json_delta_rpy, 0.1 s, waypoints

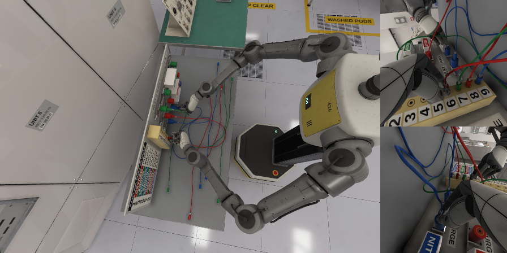R 763 -69 831, 86 1 -50, -1 100 0, 0, tips 16 38 134, 18 60 136, 7 48 68, -11 47 60. L 762 160 910, 87 -1 -50, 0 100 -1, 0, tips 17 -40 133, 18 -62 135, 7 -48 67, -11 -47 60. Base. Camera 546 369 1877, 12 -29 -95, -98 -16 -7

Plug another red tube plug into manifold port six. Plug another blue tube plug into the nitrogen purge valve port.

{"right": {"position": {"x": 8.6, "y": -2.6, "z": -6.0}, "rotation": {"roll": 0.0, "pitch": -0.3, "yaw": -0.6}, "thumb": {"thumb_x": 4.4, "thumb_y": 35.3, "thumb_z": -16.3}, "index": {"index_x": 6.5, "index_y": -36.0, "index_z": -19.1}, "middle": {"middle_x": 0.0, "middle_y": -0.5, "middle_z": 0.5}, "ring": {"ring_x": 0.0, "ring_y": -0.6, "ring_z": 0.4}}, "left": {"position": {"x": 9.5, "y": 3.6, "z": -4.0}, "rotation": {"roll": 0.1, "pitch": -0.2, "yaw": 0.4}, "thumb": {"thumb_x": 3.8, "thumb_y": -30.2, "thumb_z": -13.9}, "index": {"index_x": 5.9, "index_y": 31.1, "index_z": -15.9}, "middle": {"middle_x": -0.1, "middle_y": -0.1, "middle_z": 0.5}, "ring": {"ring_x": 0.0, "ring_y": 1.2, "ring_z": 0.2}}, "base": {"forward": 0.4, "left": 0.0, "turn_left": 0.0}}
